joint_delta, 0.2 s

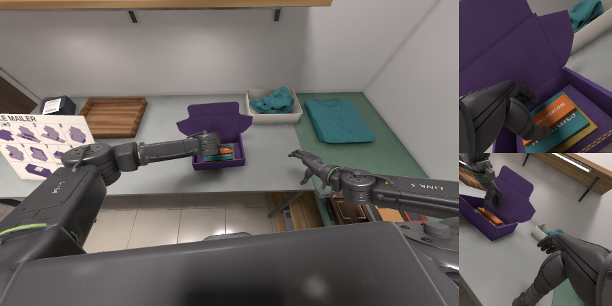R joints 33 95 -82 136 -24 -27 109, 357 -284 142, 22 22 -95, 95 17 26, 81, tips 13 -15 100, 18 93 101, 4 94 103, -11 95 100, -24 92 83. L joints 62 24 -94 97 21 -67 93, 525 2 87, 5 -14 -99, -100 -1 -5, 48, tips 13 -9 105, 17 -69 105, 3 -69 105, -10 -69 102, -23 -72 92. Torso joints 805. Base. Head -6 57. Camera 123 -9 662, 53 -5 -84, -10 -100 0

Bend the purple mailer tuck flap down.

R500500500499500501500500t500500500i500500500m500500500r500499500l501500501 L497546511599472485542500t500500500i500499500m500500500r500500500l500500500 B500500500
